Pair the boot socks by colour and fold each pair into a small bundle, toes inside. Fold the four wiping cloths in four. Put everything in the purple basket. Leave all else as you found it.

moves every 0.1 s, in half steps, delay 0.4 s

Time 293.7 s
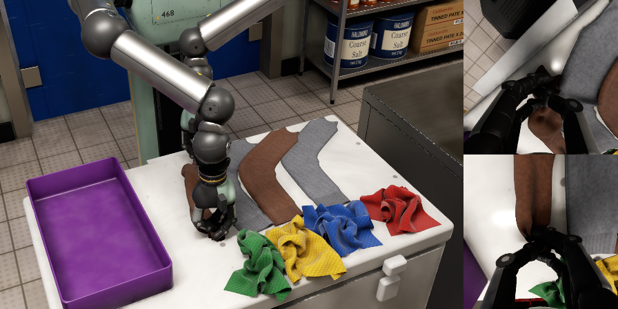C537 R489726483500600500591500542000t500498641i523496640m500513646r477495640e434629526 L478726553500600500595500468000t500497639i523507640m500488647r477507640e537617579

Lt500484489m500523490
Li500501500
R500504504i500498500 Lm500524490r500501500
R500500504 L499502504
R500494504 L499496504
R500488504t500520487m500479492r500498500 L500490504r500501500
R500482504 L501484503i500501500
R500476504i500499499m500478491 L503478503m500525489
R500474504t500518488m500476491r500498500 L503476503t500485490m500526489r500501500
R501472503i500498499m500475490 L505474504500502500500i500501500r500502500
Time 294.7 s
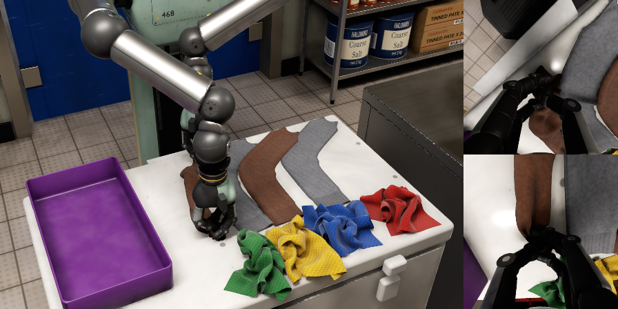C537 R489725483500600500591500542000t500499641i523494640m500514647r477495640e434628526 L478725553500600500595500468000t500494638i523508640m500487648r477508640e537617579

R501480503 L505480504t500484489i500502499m500527488r500502499
Ri500498500m500474489r500499499 L503490503500502500500t500483488m500528488r500502499
Rr500499499 Lt500511506i500486507m500509498r500486507
Lm500510497
Rt500514491 Lt500511504m500509497
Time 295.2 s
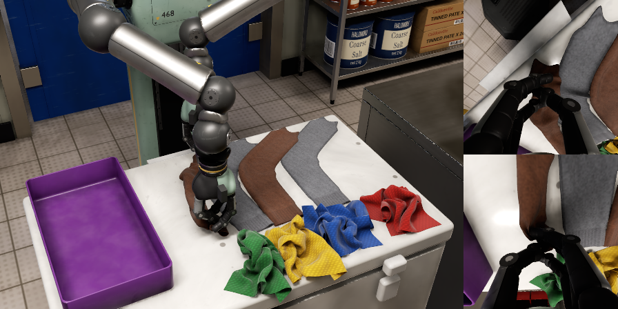C537 R490719483500600500591500542000t500505638i523493639m500516649r477493640e433625527 L479719554500600500594500467000t500494639i523510640m500487649r477510640e538613580

hold
hold
Rt500514490i500499500m500473489r500499500
Rm500472488 Lt500499499
Lt500497499i500501500m500504499r500501500
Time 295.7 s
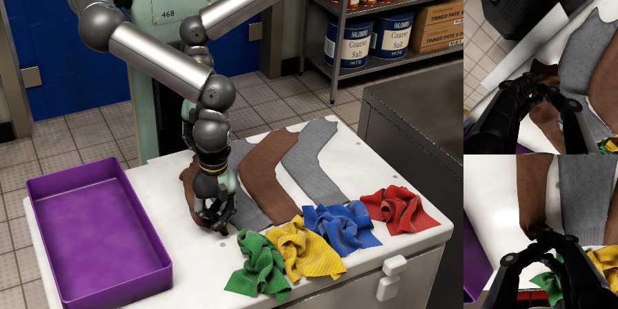C537 R490719483500600500591500542000t500506638i523492640m500516649r477492639e433625527 L479719554500600500594500467000t500505645i523497646m500491649r477497646e538613580

Rt500515490i500499500r500499500 Lm500505498r500501499
Lt500497499
Ri500499499m500471488r500499500 Lt500498499
Rt500515489i500498499r500498500
Rt500516488m500470487
Rm500469487 Lt500498499
Ri500498500r500498500
Rt500517488
Ri500498500m500468487 Lm500504498
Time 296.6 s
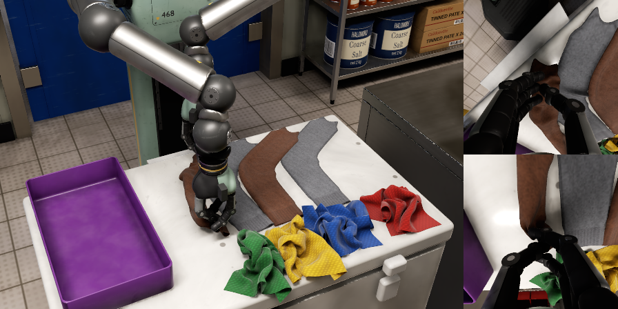C537 R490719483500600500591500542000t500506639i523490639m500517650r477489640e433625527 L479719554500600500594500467000t500506645i523497646m500492648r477498646e538613580

Rt500519487i500498499m500467486r500499499
Rr500499499
Rm500466486
hold
hold
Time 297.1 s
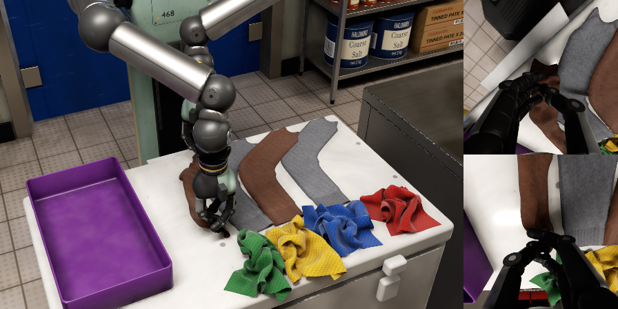C537 R490719483500600500591500542000t500506641i523488639m500518651r477488639e433625527 L479719554500600500594500467000t500506644i523497646m500492648r477498646e538613580

Rt500519485
Ri500499500r500499500
hold
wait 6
Lt500499499
hold
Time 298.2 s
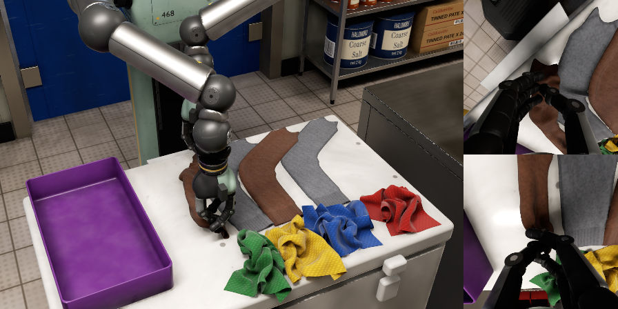C537 R490719483500600500591500542000t500507641i523486639m500518652r477486639e433625527 L479719554500600500594500467000t500506644i523497646m500492648r477498646e538613580

hold
Lt500498499
Lt500499499m500503498r500499500
L501498503500502500500t500506500i500493500m500496499r500492501
L499500502500504500500t500517501i500483501m500487500r500482502
L499500502500504500500t500522501i500484500m500484500r500479501
L499502502500504500500i500482500m500484500r500483500
L499502502500504500500i500489500
L499502502500504500500
L500504500498504499500t500502500m500498500
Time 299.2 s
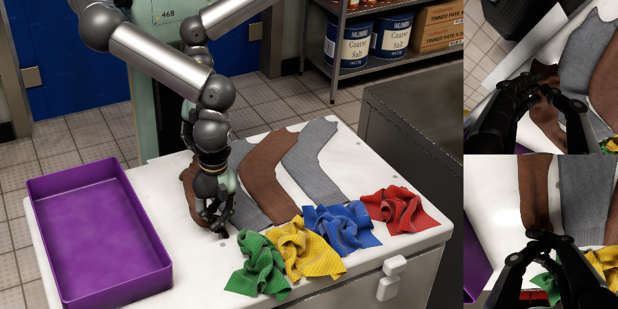C537 R490719483500600500591500542000t500506642i523486639m500518652r477486639e433625527 L479719554500600500594500465005t500511644i523492647m500489647r477491647e538613580

L500504500498504499500
L499504502500504500500t500499500m500501500
L499504504500504500500
L499504502500504500500
L499504502500504500500
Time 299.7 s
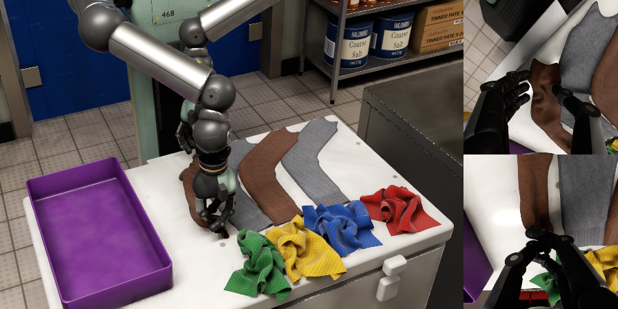C537 R490719483500600500591500542000t500506642i523486639m500518652r477486639e433625527 L479720553500600500592500462038t500528645i523475647m500473647r477474647e537613580

L501506503
L501506503499504502500
L499508502
L499508502500502500500
L499510502500504500500
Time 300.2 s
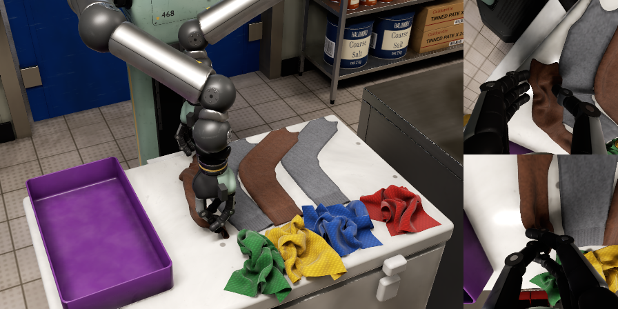C537 R490719483500600500591500542000t500506642i523486639m500518652r477486639e433625527 L478722553500600500591500458036t500528645i523475647m500474647r477474647e537614579

L499508502
hold
L501500503
hold
hold
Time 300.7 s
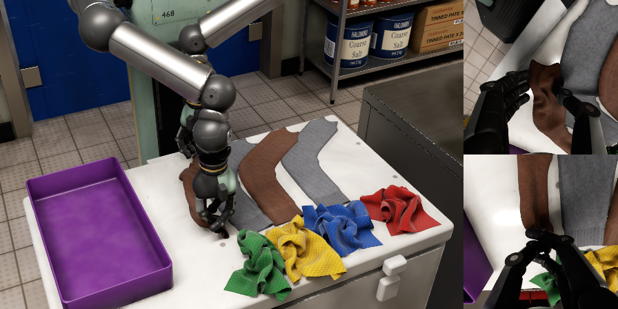C537 R490719483500600500591500542000t500506642i523486639m500518652r477486639e433625527 L478724553500600500590500456036t500528645i523475647m500474647r477474647e537616579

hold
L501502503
L501504503
L499504502
L499504504
L500504504
L500504504
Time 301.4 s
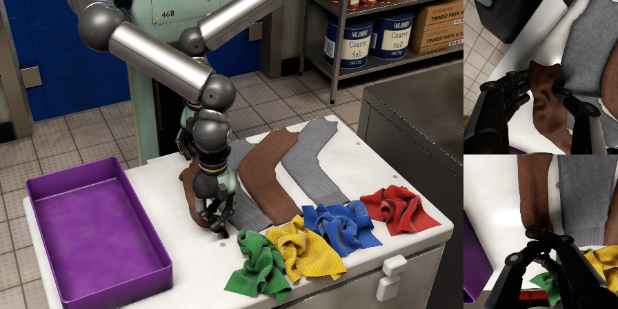C537 R490719483500600500591500542000t500506642i523486639m500518652r477486639e433625527 L478726553500600500589500455036t500528645i523475647m500474647r477474647e537616579

Lm500500499
Lt500498500i500502500m500502500r500502500
Lt500496499i500502499m500503499
Lt500492498i500504499m500505499r500504499
Lt500489497i500506499m500506499r500505499
Lt500490498i500505499m500505499r500505499
Lt500492498i500505499m500504499r500504499
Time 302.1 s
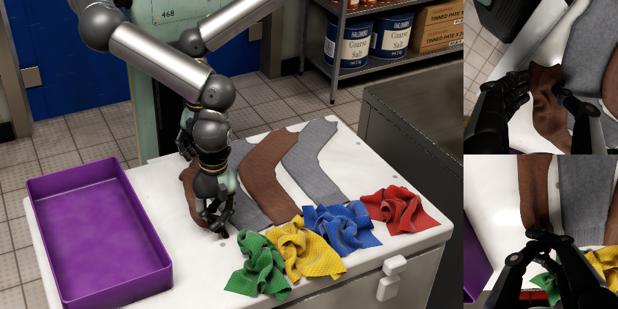C537 R490719483500600500591500542000t500506642i523486639m500518652r477486639e433625527 L478726553500600500589500455035t500527645i523475647m500475647r477475647e536617579

L501502503500500500500t500495499m500504499r500504499
L501504503t500499500i500502500m500502500r500502500
Lt500502502i500500501r500500501
Lt500503502m500499501
hold
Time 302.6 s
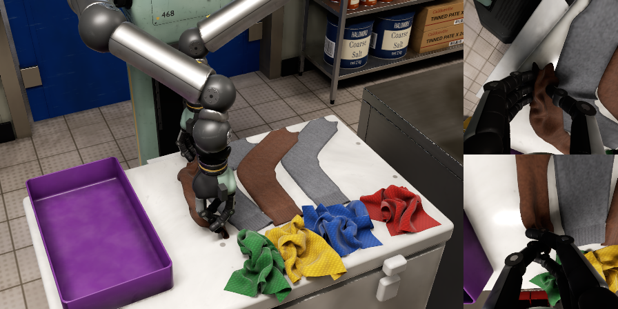C537 R490719483500600500591500542000t500507642i523486639m500518652r477486639e433625527 L478727553500600500589500455017t500516642i523482645m500481645r477481645e536617579

Lt500503502
Lt500501501i500501500m500501501r500501500
Lt500497500i500503499m500503500r500503499
Lt500495499i500505499m500504500r500504499
Lt500495499r500504499
Lt500495499i500504500m500503500r500504500
Li500503500m500503500
Lt500497500r500503500
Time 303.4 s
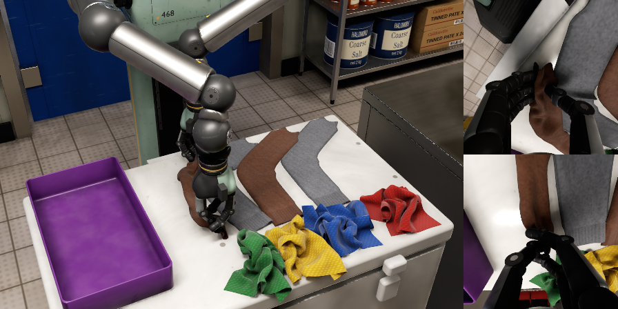C537 R490719484500600500591500542000t500506642i523486639m500518652r477486639e433625527 L478727553500600500589500455013t500515643i523484646m500484645r477483646e536617578

Lt500497500i500503500m500503500r500503500
L501504503t500497500
Lt500497500i500503500m500503500r500502500
Lt500496499r500502499
Li500502499m500504499r500502499
Lt500496499i500502499
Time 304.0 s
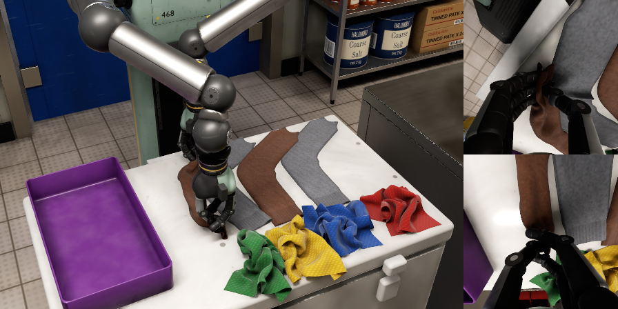C537 R490719484500600500591500542000t500505642i523486639m500518652r477486639e433625527 L478727553500600500589500455003t500509642i523490645m500489645r477489645e536617578

Lr500502500
hold
L500502504
hold
Lt500496499i500501500m500505499
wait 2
Li500501500r500501500
Rt500517487i500501501m500468486r500502501
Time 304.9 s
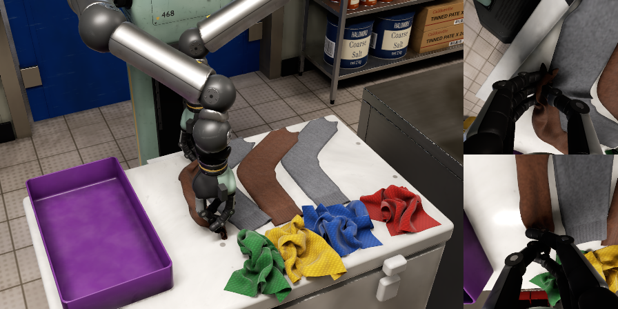C537 R490720483500600500591500542000t500506642i523486639m500518652r477486639e433625527 L478727553500600500589500455002t500508642i523492645m500489645r477492645e536617578

R499496502t500513491i500504503m500470488r500504503 L501498503
Rt500510493i500505503m500472489r500505503 L501492503t500495499i500502500
R499494502t500508494i500505503m500474490r500505503 L500488504m500506499r500501500
R499492504t500507495i500504502r500504502 L499482504t500495498
R499490504t500506496i500503502m500476491r500503502 L499478502t500494497i500502499m500507498r500502499
R500490504i500503501r500503501 L501476503r500502500
R500488504t500505497i500502501r500502501 L503476503500502500500
R500484504m500477492 L502474505
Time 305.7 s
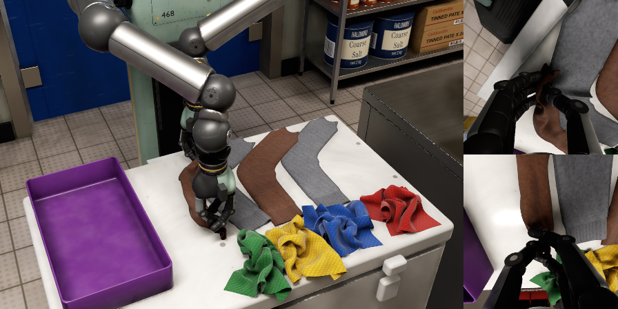C537 R489719483500600500591500542000t500505642i523491642m500517652r477491642e433624527 L478725553500600500589500455002t500508643i523494645m500488646r477493645e537616579

R499478502t500504498 L504468506500502500500
R499472502 L506466507500502500500m500508498
R500468504t500503498 L505462508500502500500
R500466504 L507460509500502500500
R500464504m500479491e510476508 L507458509500502500500
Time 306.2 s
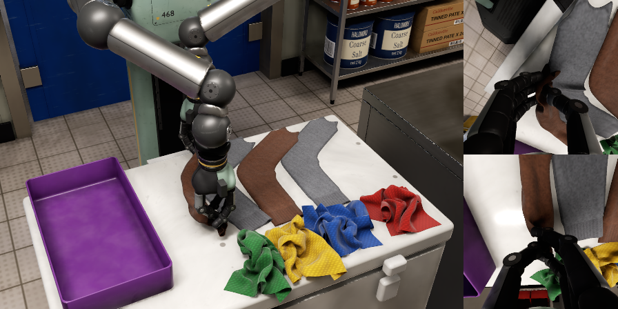C537 R489716483500600500591500542000t500506641i523494643m500516652r477494643e432622527 L478719554500600500589500454002t500508643i523495645m500489647r477494645e538612581

R500464504e509470510 L507460509500502500500
L503478508
L500492504
R499500502
R499498502
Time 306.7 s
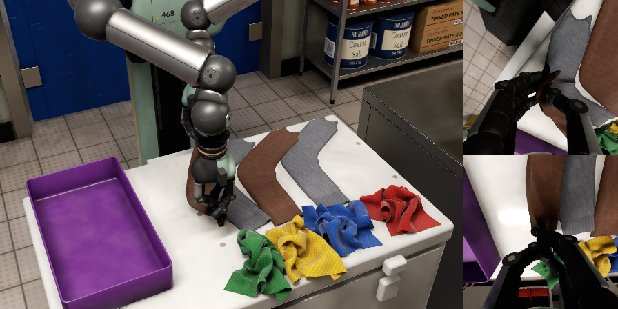C537 R489707483500600500591500542000t500505641i523494644m500515652r477494643e432616528 L480708555500600500588500453002t500508643i523495645m500489647r477494645e541605584

hold
hold
R500496504
R500496504
R500498504
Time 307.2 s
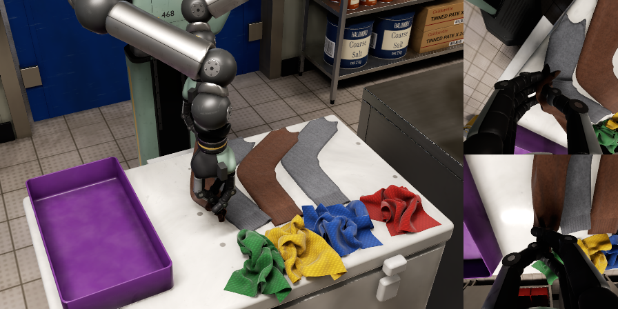C537 R489706484500600500591500542000t500505641i523494644m500515652r477494643e432615528 L480706555500600500588500452002t500508643i523495645m500489647r477494645e541605584

hold
hold
R500486504 L512486509500502500500
R500474506 L521472517
R503470510 L527468519500502500500e526476521
R505472510 L526470521500502500500e526476523
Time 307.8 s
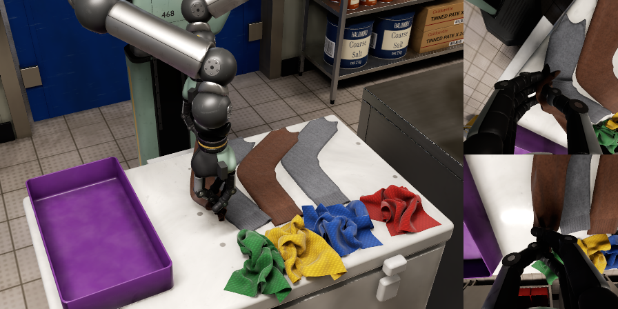C537 R490705484500600500591500542000t500505641i523494644m500515652r477494643e432615528 L480706556500600500588500452002t500508643i523495645m500489647r477494645e541605584

R505476508 L527472519500502500500
R507478509e513484509 L529476520500502500500
R509480510e515482510 L529480520500502500500
R509484510e515486510 L530484522500502500500
R509488510 L531488520500502500500
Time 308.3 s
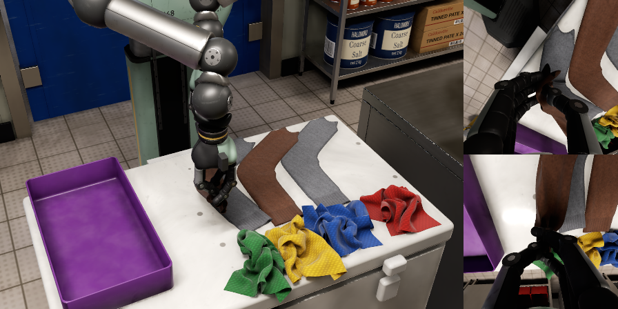C537 R490699485500600500591500542000t500505641i523494644m500515652r477494643e432612529 L486700559500600500587500451002t500508643i523495645m500489647r477494645e548599590

R512492513 L533490521
R515492512 L533492521503502499500
R518492514 L533494521
R524494516 L534494524500502500500
R529494520 L537494525
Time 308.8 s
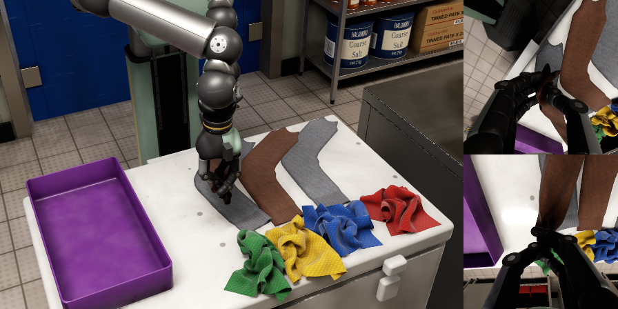C537 R493696487500600500591500542000t500505641i523494644m500515652r477494643e434608531 L494696564500600500586500449002t500508643i523495645m500489647r477494645e555597595

R533494521 L537494525500502500500
R534494522 L538494523
R536496524 L538496523e533496532
R537496525 L538496523500502500500
R542496525 L539496526
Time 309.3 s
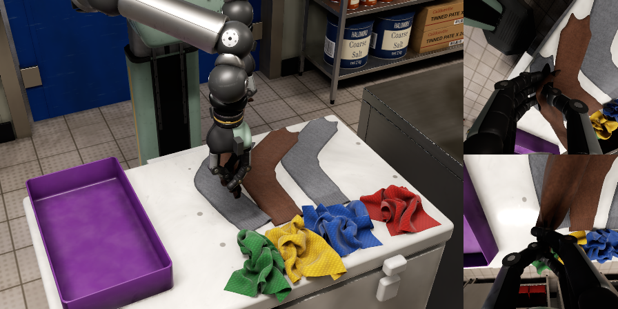C537 R498694490500600500591500542000t500505641i523494644m500515652r477494643e438608533 L503694569500600500585500448002t500508643i523495645m500489647r477494645e564596601

R544498525e548504525 L541496527
R547498529e551500530 L544498525
R544496525e547504529 L540498524501502498500
R526498516 L523498518
R506498507
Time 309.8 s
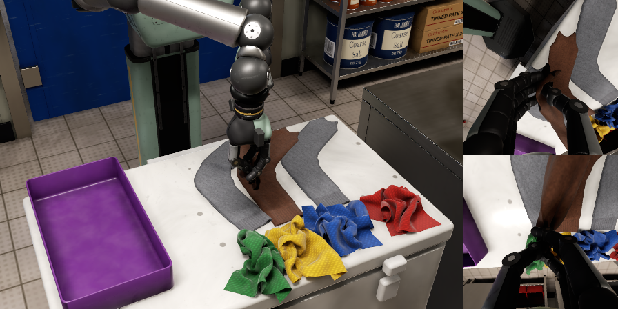C537 R509693496500600500591500542000t500505641i523494644m500515652r477494643e447608537 L514693575500600500584500446002t500508643i523495645m500489647r477494645e573595611

hold
L494498498
hold
hold
hold
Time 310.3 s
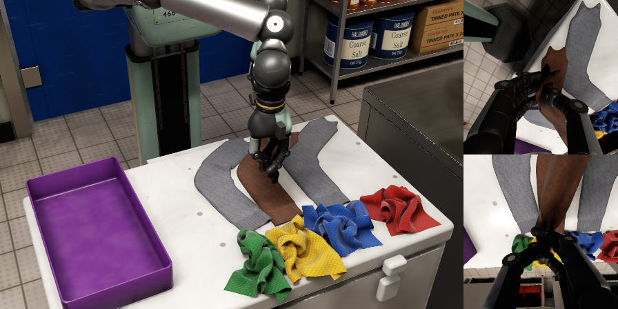C537 R519693501500600500591500542000t500505641i523494644m500515652r477494643e456608542 L522693580500600500584500446002t500508643i523495645m500489647r477494645e579596618

R496500500
L496498500
hold
hold
hold
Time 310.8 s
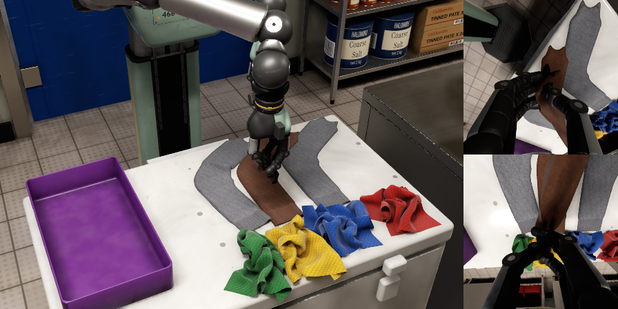C537 R518693500500600500591500542000t500505641i523494644m500515652r477494643e455608542 L522693580500600500584500446002t500508643i523495645m500489647r477494645e579596618

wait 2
R480508503 L482508502
R463518503 L467518502
R460520504 L463522503
R467520502 L469520503
R477518504 L480520503
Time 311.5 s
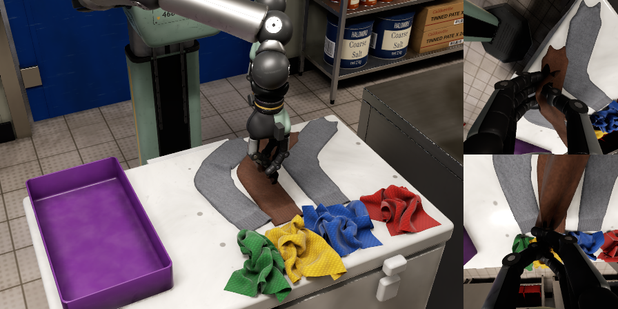C537 R518693500500600500591500542000t500505641i523494644m500515652r477494643e455608542 L522693580500600500584500446002t500508643i523495645m500489647r477494645e579596618

R485518505 L488518504
R492518503 L495518502499500502500
R499516502 L499518502
R510514502 L510516502
R519514501 L519514501
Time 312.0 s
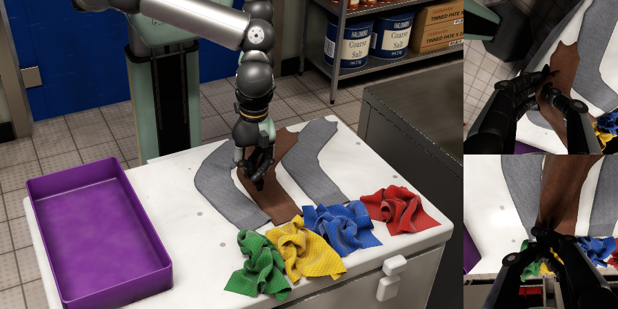C537 R510699500500600500591500542000t500505641i523494644m500515652r477494643e445609535 L514699580500600501584500446002t500508643i523495645m500489647r477494645e574599609

R527514502 L528514500e516506515
R532514501 L532514500
R532514501 L532514500
R526516499 L527514502
R522516500 L523516502
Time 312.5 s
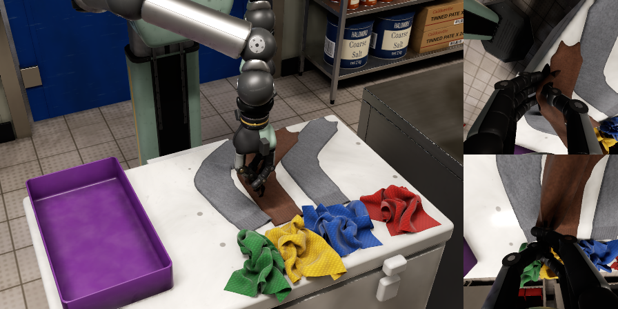C537 R512704500500600500591500542000t500505641i523494644m500515652r477494643e450613536 L517704580500600501584501446002t500508643i523495645m500489647r477494645e577602610

R519520501 L520520499
R517520500 L520522499
R517522500 L519522501
R516524502 L516522502
R515524501 L515524501
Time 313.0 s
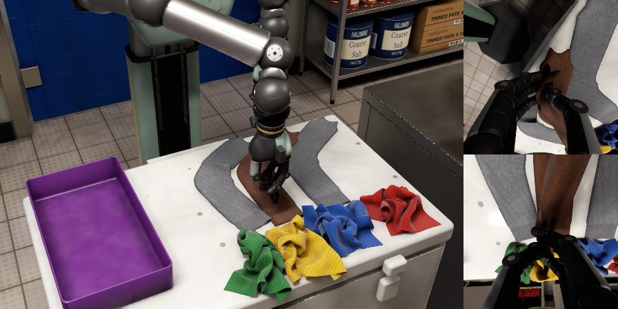C537 R520708500500600500591500542000t500505641i523494644m500515652r477494643e458618540 L524708580499600500584501446002t500508643i523495645m500489647r477494645e581605614

R510524502 L513524501
R510524502 L511524500
R508526501 L509526499
R506526502 L506526500
R501514503 L502514501
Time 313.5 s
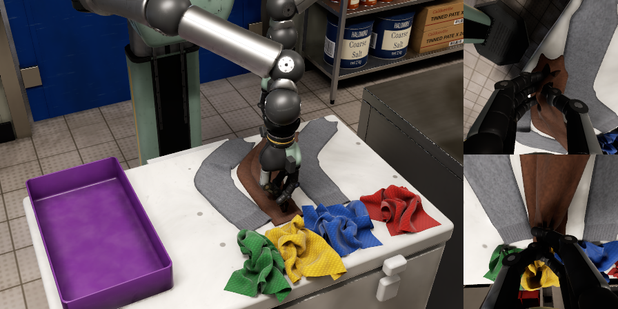C537 R525715500500600500591500542000t500505641i523494644m500515652r477494643e466625545 L530715579499600500584501446002t500508643i523495645m500489647r477494645e584610615

R497504503 L499504502
hold
hold
hold
hold
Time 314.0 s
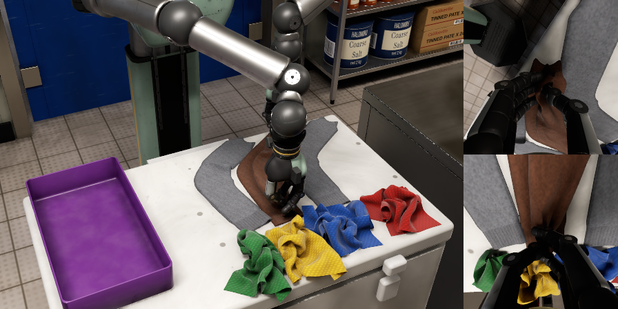C537 R529721499500600500591500542000t500505641i523494644m500515652r477494643e470632548 L533721579499600500584501446002t500508643i523495645m500489647r477494645e585614615

R493498502
hold
R492498503
hold
hold
hold
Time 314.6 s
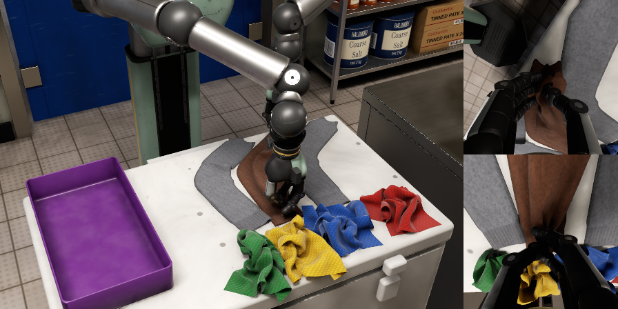C537 R528721499500600500591500542000t500505641i523494644m500515652r477494643e470632548 L533721579499600500584501446002t500508643i523495645m500489647r477494645e585614615

R490480505 L492478499
R484460507 L487460499e489474500
R480454507 L483454500e490468503
R477458508 L478458500
R477462508 L478462500
R476464506 L477466500
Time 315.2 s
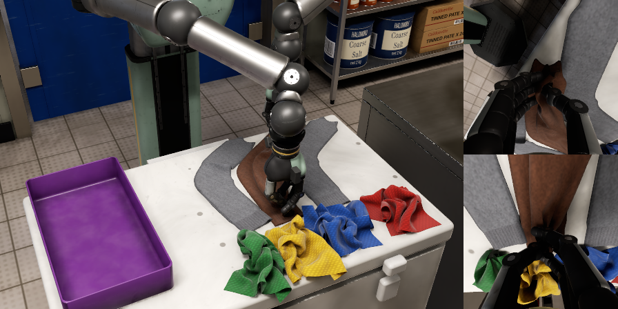C537 R528719500500600500591500542000t500505641i523494644m500515652r477494643e468628546 L532719579499600500584501446002t500508643i523495645m500489647r477494645e585611616

R473472504 L474470501
R470474506 L470474499
R461478506 L463478501
R455478506 L456480502
R450480507e452474479 L451480505
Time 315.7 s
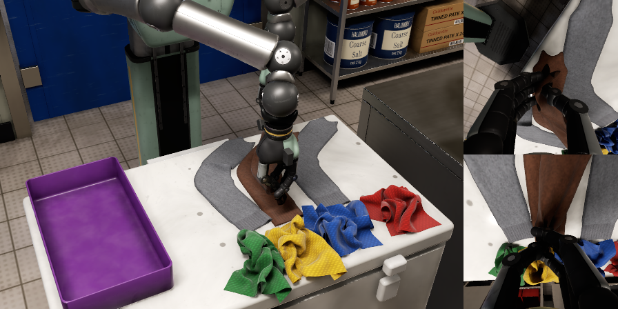C537 R523709501500600500591500542000t500505641i523494644m500515652r477494643e461620542 L527709579500600500584500446002t500508643i523495645m500489647r477494645e582606615

R451480505e453476482 L451482505
R454486504e461484485 L455486504
R463490503 L464490503
R475498503 L476498501
R486504503 L486506503
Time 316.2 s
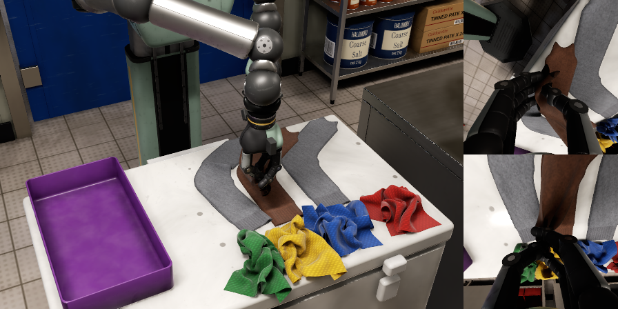C537 R513703502500600500591500542000t500505641i523494644m500515652r477494643e448612536 L518703579500600500584500446002t500508643i523495645m500489647r477494645e577602610

R492514503 L492514503
R495522502 L495522502e492512486
R495526502 L495526502e492512486
R495524502 L497524501
R499518502 L501518503
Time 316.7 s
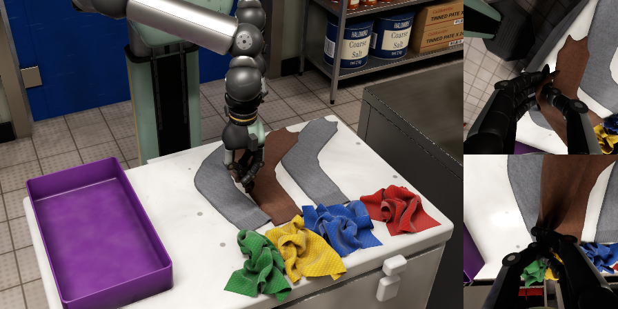C537 R505702502500600500591500542000t500505641i523494644m500515652r477494643e439609532 L509702579500600500584500446002t500508643i523495645m500489647r477494645e571601605

R506512502 L506512502
R516508502 L515508501
R523504500 L523506500
R530504501 L530504501
R532504501 L532504500
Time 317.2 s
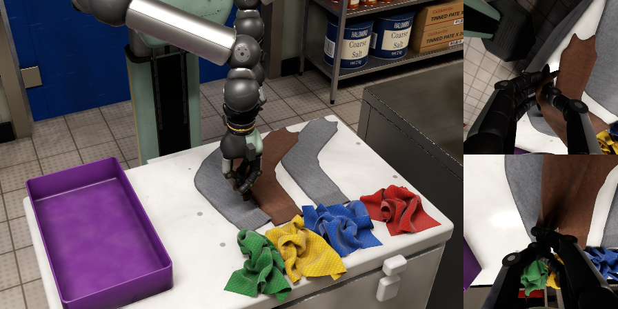C537 R504708502500600500591500542000t500505641i523494644m500515652r477494643e439613531 L509708579500600501584501446002t500508643i523495645m500489647r477494645e570604602

R530506501 L532504500
R528508500 L530506501
R526508499 L526510499
R523510500 L523512500
R522514500 L523512500
